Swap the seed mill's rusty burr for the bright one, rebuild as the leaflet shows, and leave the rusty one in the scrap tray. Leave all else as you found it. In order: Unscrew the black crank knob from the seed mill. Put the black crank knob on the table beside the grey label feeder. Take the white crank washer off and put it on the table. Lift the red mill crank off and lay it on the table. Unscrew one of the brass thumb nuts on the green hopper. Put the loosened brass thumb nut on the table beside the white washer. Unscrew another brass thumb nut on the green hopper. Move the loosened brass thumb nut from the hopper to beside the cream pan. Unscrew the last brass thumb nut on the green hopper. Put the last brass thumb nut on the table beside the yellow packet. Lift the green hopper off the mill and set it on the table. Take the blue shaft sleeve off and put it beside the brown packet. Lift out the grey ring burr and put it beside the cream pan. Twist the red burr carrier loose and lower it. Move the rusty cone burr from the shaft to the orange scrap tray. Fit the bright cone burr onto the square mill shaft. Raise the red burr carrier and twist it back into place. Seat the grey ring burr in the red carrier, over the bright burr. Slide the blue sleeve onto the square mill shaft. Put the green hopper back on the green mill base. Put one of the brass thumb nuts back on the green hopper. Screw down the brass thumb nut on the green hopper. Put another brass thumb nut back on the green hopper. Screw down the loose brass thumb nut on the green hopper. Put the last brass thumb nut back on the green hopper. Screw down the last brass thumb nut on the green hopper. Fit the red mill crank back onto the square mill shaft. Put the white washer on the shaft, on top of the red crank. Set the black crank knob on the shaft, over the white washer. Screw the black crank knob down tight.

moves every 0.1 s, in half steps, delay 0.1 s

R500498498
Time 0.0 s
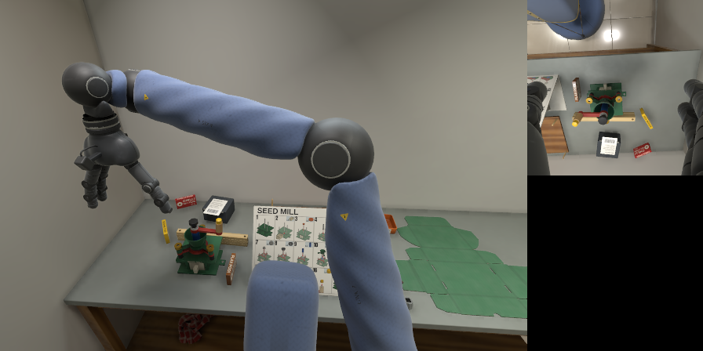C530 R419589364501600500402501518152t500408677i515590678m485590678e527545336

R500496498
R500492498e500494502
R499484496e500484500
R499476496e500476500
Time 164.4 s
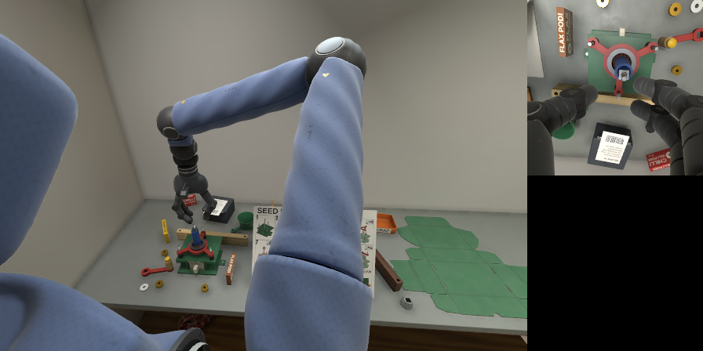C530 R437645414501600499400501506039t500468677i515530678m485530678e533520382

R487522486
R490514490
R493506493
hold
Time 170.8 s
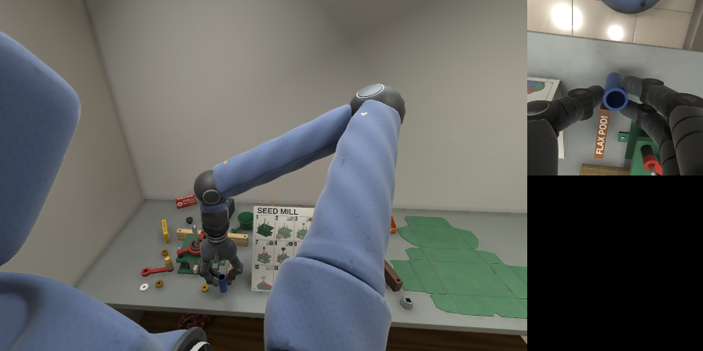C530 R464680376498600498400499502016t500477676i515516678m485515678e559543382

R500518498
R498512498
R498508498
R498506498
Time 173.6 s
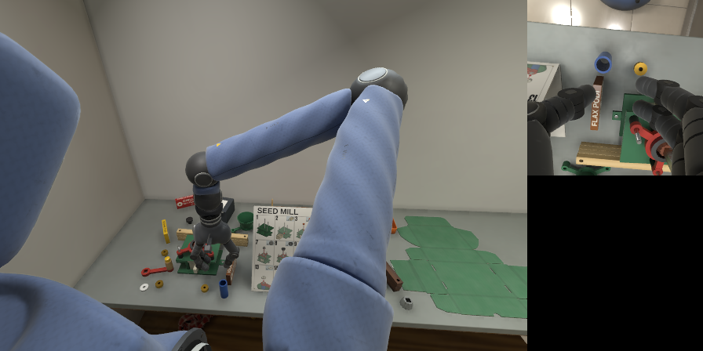C530 R457662385499600498400499506044t500466676i515533678m485533678e555530379

R452424556500510498500e463456497
R452424556502508500500e462458495
R452432556502508500500
R448442561502510498500
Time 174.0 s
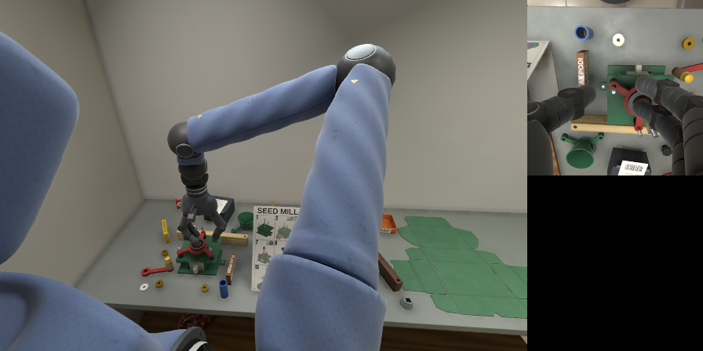C530 R447646398500600499401500513044t500466676i515533678m485533678e545520378

R446464561502508498500
R450492556502506500500
R463522542500506500500e461520522
R480548522e474532523
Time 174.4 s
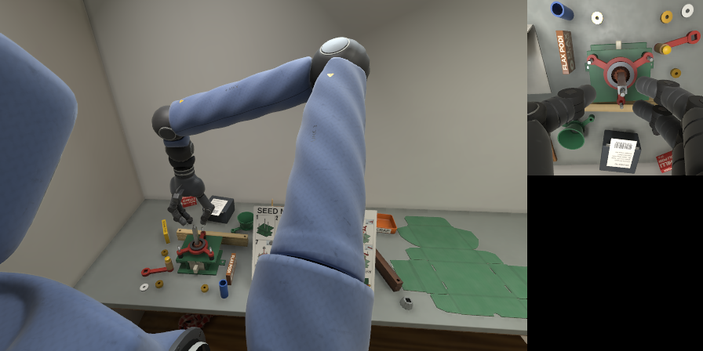C530 R436644411501600498402501519044t500466676i515533678m485533678e534520382

R489566508e486544525
R496578501e491550526
R498570498e496548523
R498554498
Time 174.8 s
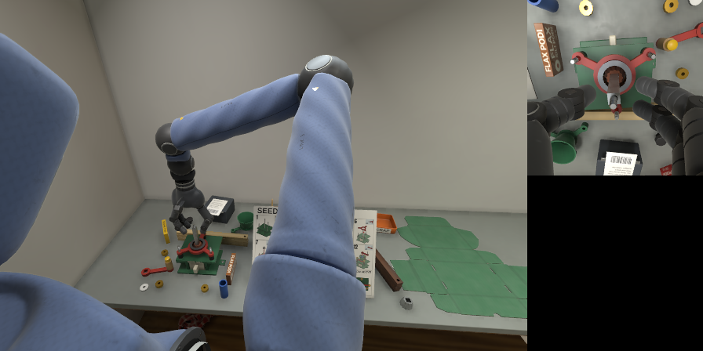C530 R435659412501600498402501519044t500466676i515533678m485533678e531529387

R498536498
R499522496502500500500
R500512498
hold
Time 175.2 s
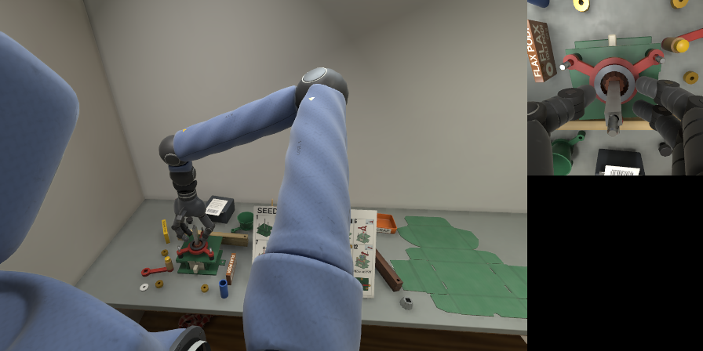C530 R436666412501600499402501519044t500466676i515533678m485533678e530534389

hold
hold
R495504497
R495512497
R498516498
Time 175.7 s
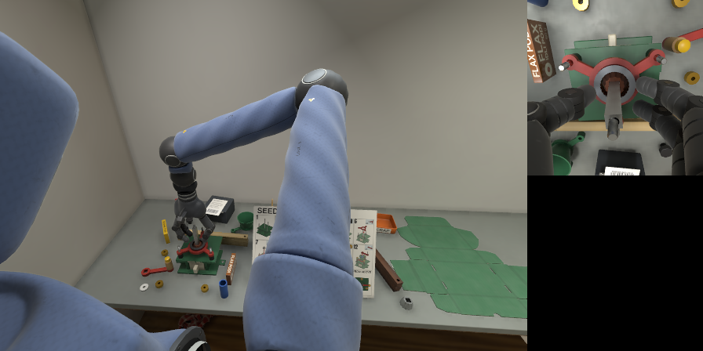C530 R435667412501600499402501519044t500466676i515533678m485533678e530535390

R498516500
R498514498
R498510498
hold
